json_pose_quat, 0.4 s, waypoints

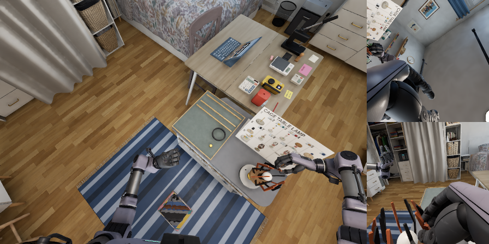R 290 -478 270, -42 56 -71, 72 68 11, 13, tips 15 33 124, 22 61 126, 5 61 126, -11 40 66, -27 38 59. L 296 63 415, -9 -15 98, -44 89 10, 9, tips 15 -29 124, 22 -63 126, 5 -43 74, -11 -40 66, -27 -38 59. Base. Head 5 69. Camera 216 5 1006, 36 3 -93, 9 -100 0
{"right": {"position": [0.290, -0.478, 0.270], "rotation": [0.328, -0.348, -0.856, -0.195], "gripper": 0.013, "thumb": [0.015, 0.033, 0.124], "index": [0.022, 0.061, 0.126], "middle": [0.005, 0.061, 0.126], "ring": [-0.011, 0.040, 0.066], "little": [-0.027, 0.038, 0.059]}, "left": {"position": [0.296, 0.063, 0.415], "rotation": [0.971, 0.066, -0.059, 0.220], "gripper": 0.009, "thumb": [0.015, -0.029, 0.124], "index": [0.022, -0.063, 0.126], "middle": [0.005, -0.043, 0.074], "ring": [-0.011, -0.040, 0.066], "little": [-0.027, -0.038, 0.059]}, "base": [0.000, 0.000, 0.000], "head": [0.089, 1.199]}

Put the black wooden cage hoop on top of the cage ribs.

{"right": {"position": [0.313, -0.503, 0.311], "rotation": [0.327, -0.348, -0.857, -0.195], "index": [0.021, 0.060, 0.126], "ring": [-0.011, 0.040, 0.065]}, "left": {"position": [0.297, 0.063, 0.415], "middle": [0.005, -0.044, 0.074], "ring": [-0.011, -0.040, 0.065]}}
